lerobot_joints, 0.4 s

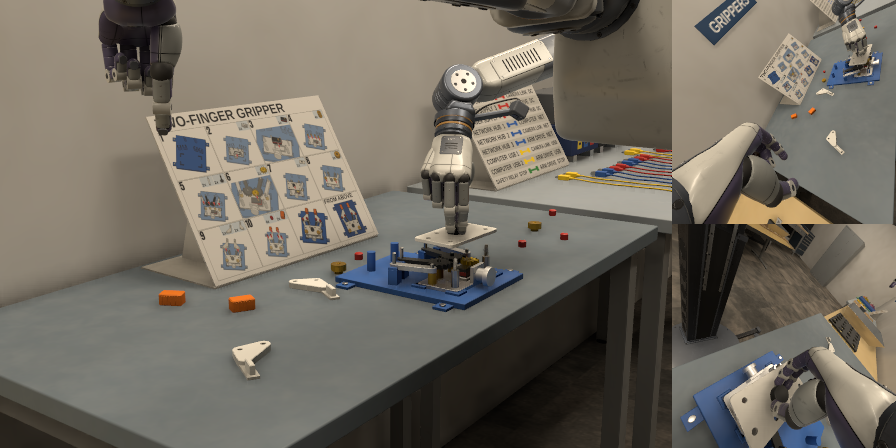R joints 75 43 -100 106 109 -55 -69, 397 -84 900, 1 0 -100, -50 86 0, 19, tips 15 28 124, 24 61 126, 7 64 126, -11 43 56, -22 41 51. L joints 82 115 -74 112 120 -68 -41, 338 502 1129, 0 -1 -100, -82 58 0, 17, tips 15 -25 124, 15 -70 126, 7 -44 74, -10 -40 66, -22 -39 59. Torso joints 758. Base. Camera -401 1024 1233, 67 -70 -24, -72 -69 -2
{"right_j1.pos": 75.4, "right_j2.pos": 42.8, "right_j3.pos": -100.2, "right_j4.pos": 106.5, "right_j5.pos": 108.9, "right_j6.pos": -55.5, "right_j7.pos": -69.2, "right_grip.pos": 20, "right_thumb_x.pos": 14.9, "right_thumb_y.pos": 27.9, "right_thumb_z.pos": 124.5, "right_index_x.pos": 24.1, "right_index_y.pos": 60.8, "right_index_z.pos": 125.7, "right_middle_x.pos": 6.8, "right_middle_y.pos": 63.6, "right_middle_z.pos": 125.6, "right_ring_x.pos": -10.5, "right_ring_y.pos": 42.7, "right_ring_z.pos": 56.2, "right_little_x.pos": -21.8, "right_little_y.pos": 41.5, "right_little_z.pos": 51.2, "left_j1.pos": 82.3, "left_j2.pos": 115.1, "left_j3.pos": -73.8, "left_j4.pos": 111.6, "left_j5.pos": 120.2, "left_j6.pos": -68.3, "left_j7.pos": -40.8, "left_grip.pos": 18, "left_thumb_x.pos": 14.9, "left_thumb_y.pos": -24.7, "left_thumb_z.pos": 124.4, "left_index_x.pos": 15.1, "left_index_y.pos": -69.9, "left_index_z.pos": 125.7, "left_middle_x.pos": 6.5, "left_middle_y.pos": -43.8, "left_middle_z.pos": 73.9, "left_ring_x.pos": -10.1, "left_ring_y.pos": -40.3, "left_ring_z.pos": 65.9, "left_little_x.pos": -21.7, "left_little_y.pos": -39.4, "left_little_z.pos": 59.4, "t1.pos": 757.7, "forward.pos": 0.0, "left.pos": 0.0, "turn_left.pos": 0.0}

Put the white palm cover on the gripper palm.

{"right_j1.pos": 74.4, "right_j2.pos": 40.1, "right_j3.pos": -100.5, "right_j4.pos": 106.0, "right_j5.pos": 108.5, "right_j6.pos": -57.1, "right_j7.pos": -71.8, "right_grip.pos": 5, "right_thumb_x.pos": 15.9, "right_thumb_y.pos": 40.7, "right_thumb_z.pos": 121.4, "right_index_x.pos": 22.9, "right_index_y.pos": 55.1, "right_index_z.pos": 123.8, "right_middle_x.pos": 6.5, "right_middle_y.pos": 57.2, "right_middle_z.pos": 123.3, "right_ring_x.pos": -10.7, "right_ring_y.pos": 43.0, "right_ring_z.pos": 55.8, "right_little_x.pos": -21.4, "right_little_y.pos": 41.4, "right_little_z.pos": 51.2, "left_j1.pos": 82.3, "left_j2.pos": 115.1, "left_j3.pos": -73.9, "left_j4.pos": 111.6, "left_j5.pos": 120.2, "left_j6.pos": -68.3, "left_j7.pos": -40.8, "left_grip.pos": 18, "left_thumb_x.pos": 14.8, "left_thumb_y.pos": -24.7, "left_thumb_z.pos": 124.4, "left_index_x.pos": 14.9, "left_index_y.pos": -69.7, "left_index_z.pos": 125.7, "left_middle_x.pos": 6.5, "left_middle_y.pos": -43.5, "left_middle_z.pos": 73.7, "left_ring_x.pos": -10.1, "left_ring_y.pos": -40.3, "left_ring_z.pos": 66.0, "left_little_x.pos": -21.0, "left_little_y.pos": -39.5, "left_little_z.pos": 58.6, "t1.pos": 757.7, "forward.pos": 0.0, "left.pos": 0.0, "turn_left.pos": 0.0}
